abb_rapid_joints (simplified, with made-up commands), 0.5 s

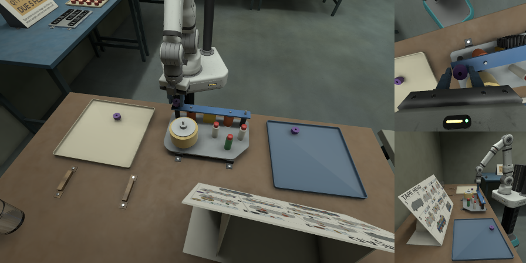R joints 20 5 137 0 38 -168, 370 -114 130, 0 0 -100, 53 85 0, 41. Torso joints 585. Base. Camera 980 -186 721, -59 16 -79, 24 97 2
MoveAbsJ [20.2,5.5,137.1,-0.2,37.6,-168.0], v10, fine, tool0;
g_MoveTo 40.5;
Set_torso [584.6];
Set_base [0.0,0.0,0.0];

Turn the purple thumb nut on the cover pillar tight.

g_MoveTo 24.9;
Set_base [-0.2,0.0,0.0];
